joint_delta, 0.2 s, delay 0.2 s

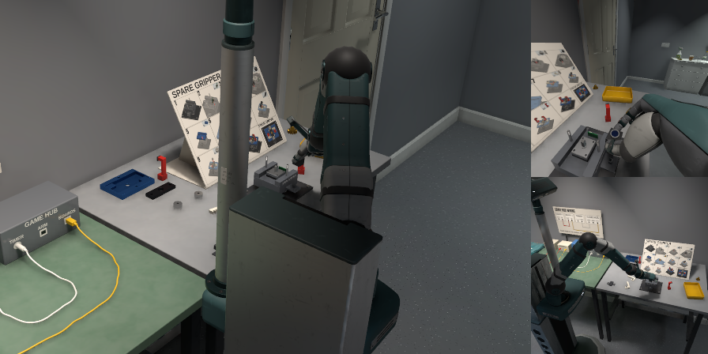R joints -36 37 106 -13 52, 566 415 138, 3 61 -79, 100 -5 0, 9, tips 17 30 124, 16 63 125, 7 45 63. Torso joints 669. Base. Camera -895 -460 1017, 72 49 -49, 59 -81 6

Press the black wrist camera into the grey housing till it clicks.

R497541491467486491t500514496i502486495m500500500
